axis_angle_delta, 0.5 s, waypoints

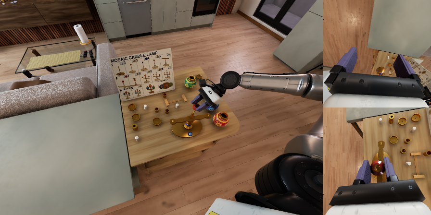R 342 -391 255, 25 66 -71, 94 -35 0, 34. L 420 310 444, 0 0 -100, 93 -36 0, 94. Base. Camera 212 -46 746, 40 -36 -84, -66 -75 0

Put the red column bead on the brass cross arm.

right position: -1.3 -2.2 -0.7; rotation: 0.03 0.01 -1.00 4.1; gripper: 0.0
left position: 0.0 0.0 0.1; rotation: -0.11 -0.19 -0.97 0.3
base: 0.0 0.0 0.0
